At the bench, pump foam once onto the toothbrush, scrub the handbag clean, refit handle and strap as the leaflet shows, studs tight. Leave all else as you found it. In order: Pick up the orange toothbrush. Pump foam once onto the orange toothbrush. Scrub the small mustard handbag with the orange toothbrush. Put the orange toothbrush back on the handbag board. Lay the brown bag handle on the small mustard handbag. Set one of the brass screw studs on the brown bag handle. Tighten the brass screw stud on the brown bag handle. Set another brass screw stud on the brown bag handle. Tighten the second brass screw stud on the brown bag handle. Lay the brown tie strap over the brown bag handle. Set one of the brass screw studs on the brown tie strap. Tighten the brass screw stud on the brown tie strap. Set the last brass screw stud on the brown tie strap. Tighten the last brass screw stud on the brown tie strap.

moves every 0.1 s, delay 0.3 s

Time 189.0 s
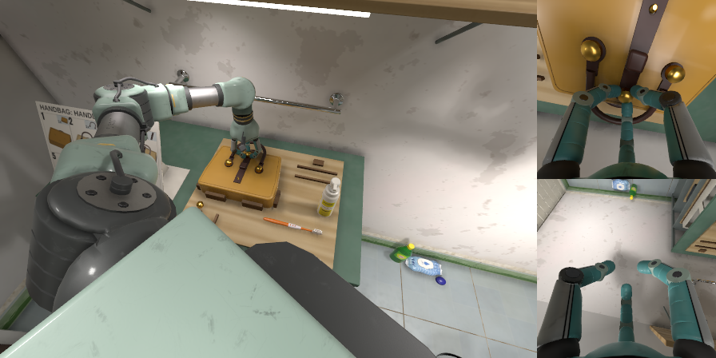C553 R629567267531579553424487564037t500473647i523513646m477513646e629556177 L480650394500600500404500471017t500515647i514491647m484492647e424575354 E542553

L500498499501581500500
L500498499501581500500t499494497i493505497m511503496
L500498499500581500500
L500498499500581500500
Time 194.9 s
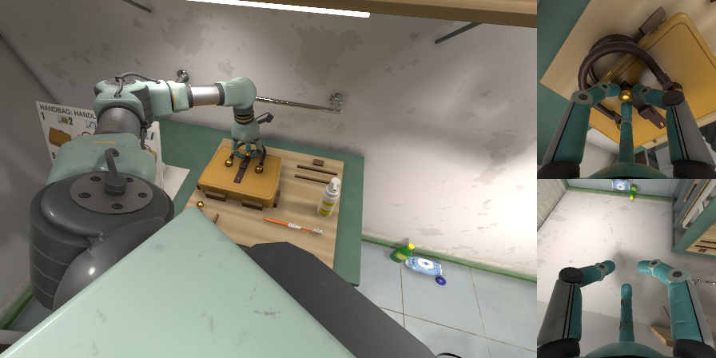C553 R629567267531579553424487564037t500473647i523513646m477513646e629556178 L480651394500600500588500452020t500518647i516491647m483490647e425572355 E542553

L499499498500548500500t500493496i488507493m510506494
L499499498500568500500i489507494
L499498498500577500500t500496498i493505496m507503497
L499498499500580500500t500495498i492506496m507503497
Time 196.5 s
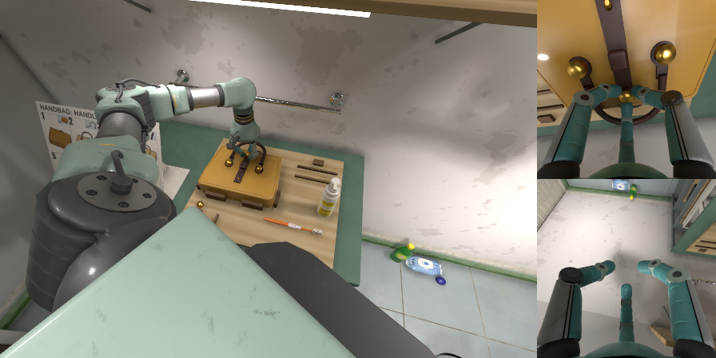C553 R629567267531579553424487564037t500473647i523513646m477513646e629556177 L480651394500600500401500514018t500516646i514492647m484492646e424576354 E542553

L500498499500581500500
L500497499500580500500m510502496
L500498499500580500500
L500498499500581500500
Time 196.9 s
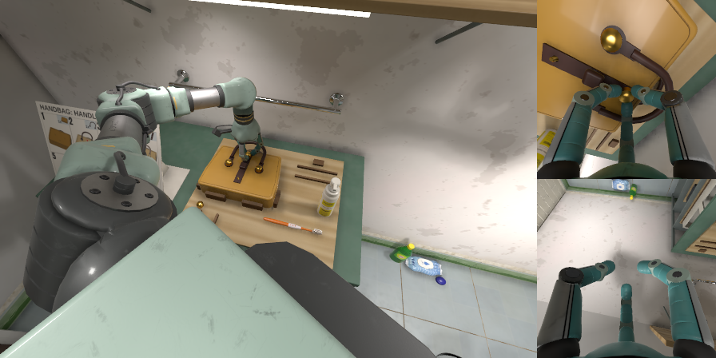C553 R629567267531579553424487564037t500473647i523513646m477513646e629556177 L480651394500600500448500585018t500516646i514492647m485492646e425577353 E542553

L500498499500581500500
L500498498500581500500
L500498498500577500500
L500498498500556500500
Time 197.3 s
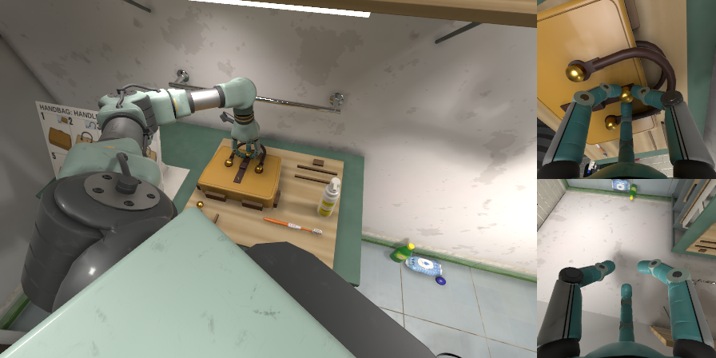C553 R629567267531579553424487564037t500473647i523513646m477513646e629556177 L480651395500600500521500598018t500516646i515492647m485491646e425578353 E542553

L500498499500533500500m509504496
hold
Lt500496498i493505496m505503497
hold
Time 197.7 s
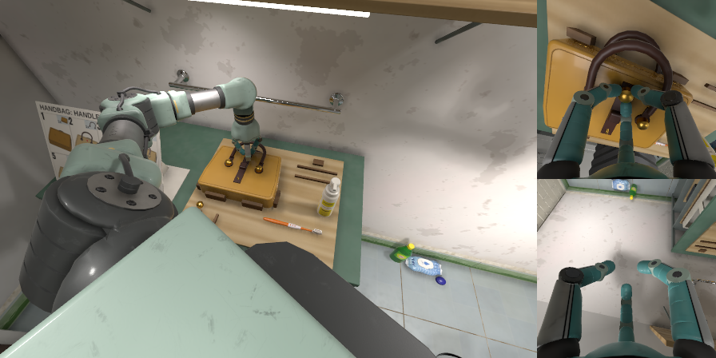C553 R629567267531579553424487564037t500473647i523513646m477513646e628556177 L480651394500600500583500556018t500516646i515492647m485491646e425579353 E542553

hold
Lt500497499i496502498m503501499
L500498499500498500500t500499500i500500501m501500500
L500495499500492500500t500501500i501499500m499499500
L500492499500482500500t500503500i502499500m498499500
L499492499500463500500t500503500i502499499m498499500
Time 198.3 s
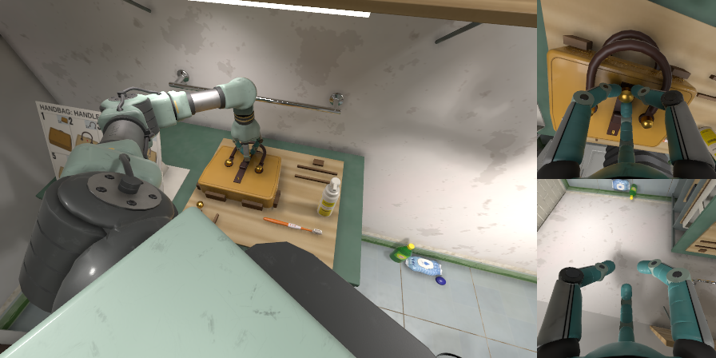C553 R629567267531579553424487564037t500473647i523513646m477513646e629556177 L480651395500600500587500550019t500517646i515492647m484491646e425580353 E542553

L499494499500445500500m498499500
L499497498500432500500i502499500m499500500
L499499499500426500500t500501500i501499500
L499499499500424500500t500501500
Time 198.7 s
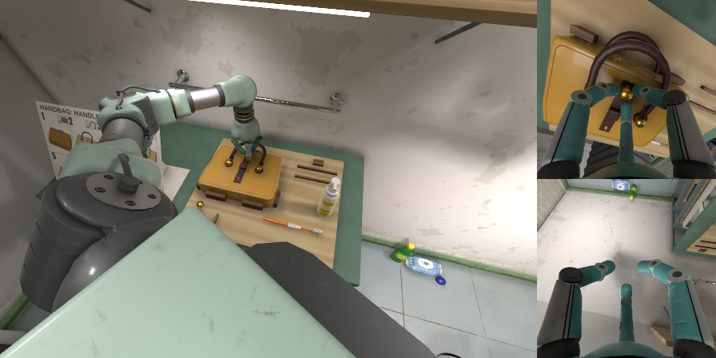C553 R629567267531579553424487564037t500473647i523513646m477513646e629556178 L480649395500600500567500575024t500520647i518490647m482489646e424578353 E542553

L499499499500424500500
L499498499500424500500
L499498499500424500500
L499498498500424500500
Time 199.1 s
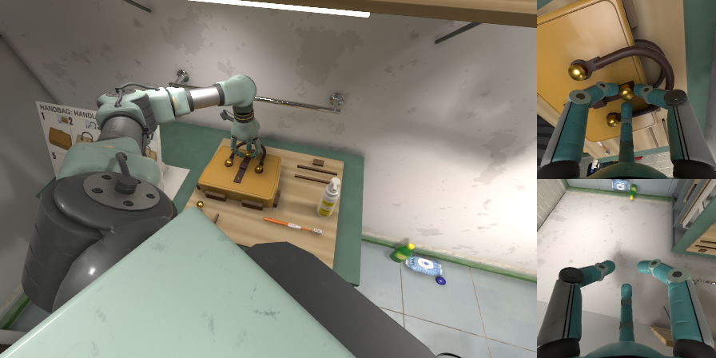C553 R629567267531579553424487564037t500473647i523513646m477513646e629556178 L480649395500600500492500600026t500521647i519489647m482490646e424577353 E542553

L500498498500424500500
L500499498500424500500
L500499499500423500500
L500499499500423500500
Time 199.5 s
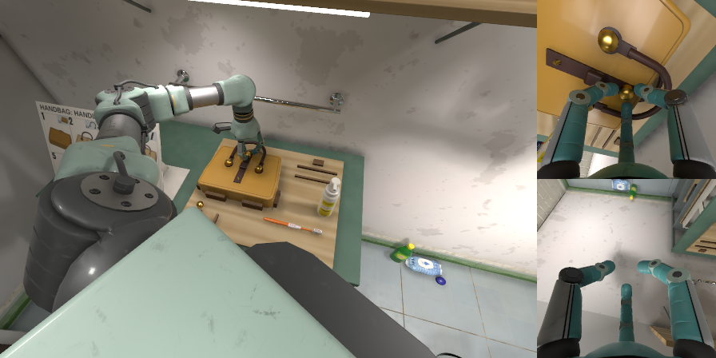C553 R629567267531579553424487564037t500473647i523513646m477513646e629556178 L480649394500600500428500570026t500521647i519489647m482490646e424576354 E542553

L500498499500423500500
L500498499500424500500
L500498498500424500500
L500499498500424500500
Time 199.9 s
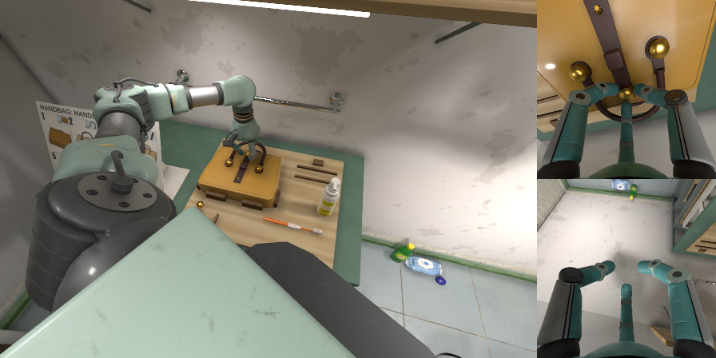C553 R629567267531579553424487564037t500473647i523513646m477513646e629556178 L480649394500600500401500483026t500521647i519489647m482490646e424575354 E542553

L500499499500424500500
L500499499500424500500
L500498499500423500500
L500498499500423500500
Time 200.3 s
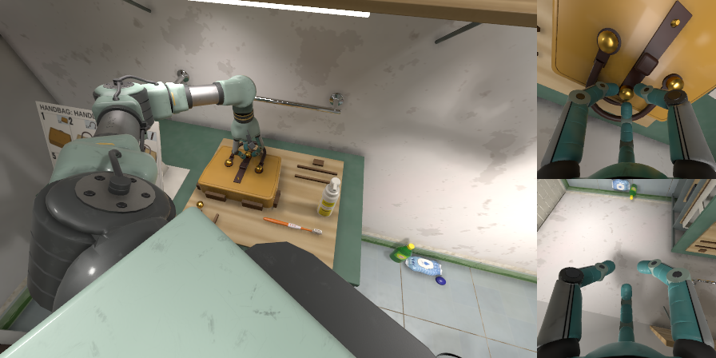C553 R629567267531579553424487564037t500473647i523513646m477513646e629556178 L480649394500600500437500422026t500521647i519489647m482490646e424574354 E542553

L500498499500424500500
L500498499500424500500
L499499499500426500500
L500501499501439500500
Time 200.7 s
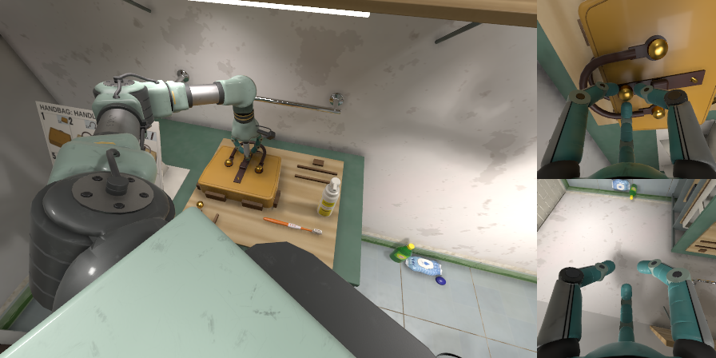C553 R629567267531579553424487564037t500473647i523513646m477513646e629556178 L481649394500600500525500403026t500521647i519489647m482490646e424573355 E542553

L500504500501455500500
L500504499500474500500
hold
hold
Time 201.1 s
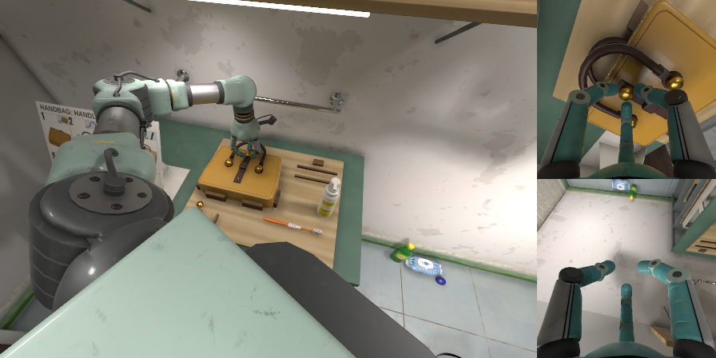C553 R629567267531579553424487564037t500473647i523513646m477513646e629556178 L480649394500600500579500439026t500521647i519489647m482490646e424572355 E542553

hold
hold
Lt500496500i496502500m503502500
L499498499501500500500t500495500i495503500m504502500
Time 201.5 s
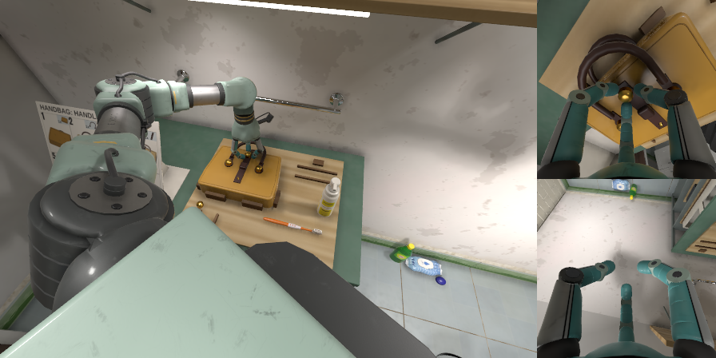C553 R629567267531579553424487564037t500473647i523513646m477513646e629556178 L481651394500600500588500453026t500521647i519489647m482490646e425572355 E542553

Lt500495500m504502500
L499498499500503500500t500495500i499500499m500499500
L500499499500524500500t500498499i496502498m503501499
L500499499500548500500t500495498i492505496m507504497
L499499499500568500500t500493496i488507494m511506494e503501501
